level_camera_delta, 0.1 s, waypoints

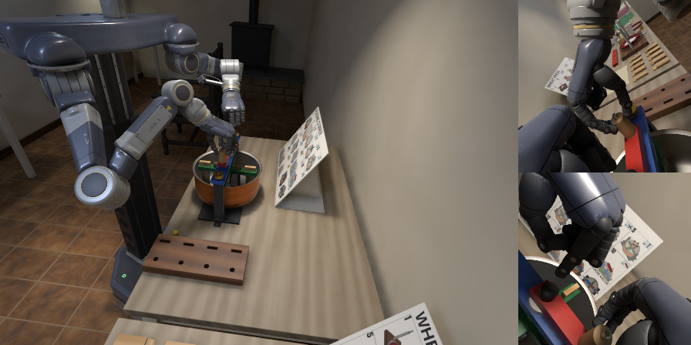R -91 448 751, 2 100 6, 97 -3 24, 19, tips 15 30 124, 24 63 126, 6 64 125, -10 42 58, -21 41 52. L -80 425 840, 4 97 -24, -15 24 96, 0, tips 21 -44 80, 17 -48 124, 7 -43 74, -10 -40 66, -22 -39 60. Base. Camera 696, 4 57 82, 100 -7 0

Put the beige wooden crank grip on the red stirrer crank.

R500500500500500500486t502506499i499495498m500497499r499501499l500500500 L500501500t500500500i500498501m500500500r500500500l500501500 B500500500
